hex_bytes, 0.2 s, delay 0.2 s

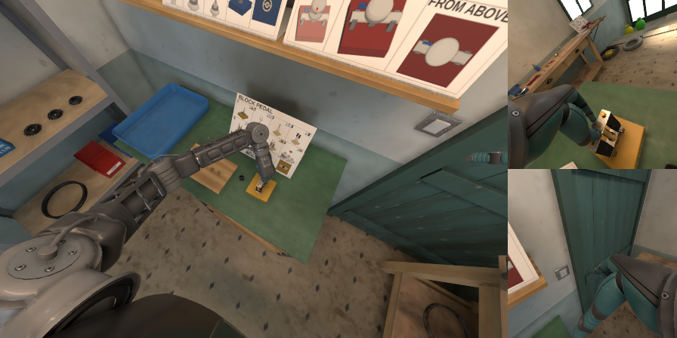R 415 234 133, 0 82 57, 100 0 -1, 96, tips 15 -12 123, 21 106 124, 4 106 125, -13 107 122. L 40 701 300, 0 100 0, -41 -1 91, 7, tips 17 -31 124, 16 -62 125, 7 -45 63, -10 -42 56. Base. Head 31 64. Camera 846, 0 90 44, 100 0 0

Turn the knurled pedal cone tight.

8008008008008008000008008008008008008008008008008008008008018028067FF8092ADECE8008008007F47F8800801802814800810822800800800800800
